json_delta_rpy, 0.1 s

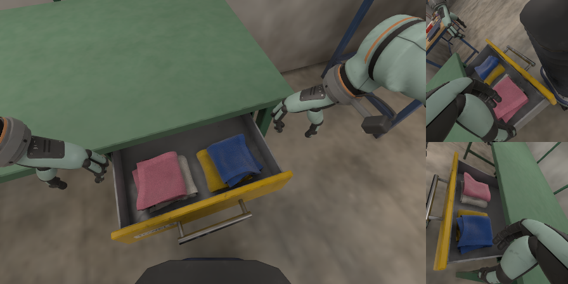R 440 -168 897, -7 -15 -99, 41 90 -17, 43, tips 13 12 104, 18 67 105, 3 67 105. L 328 237 901, -9 20 -98, -36 91 22, 42, tips 13 -12 105, 18 -67 105, 3 -67 105. Base. Head 0 45. Camera 197 1 1252, 52 0 -86, 0 -100 0

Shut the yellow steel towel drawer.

{"right": {"position": {"x": -0.4, "y": 0.0, "z": 0.2}}, "left": {"position": {"x": -2.2, "y": 4.4, "z": 0.3}, "rotation": {"roll": 0.3, "pitch": -0.5, "yaw": 0.1}}}
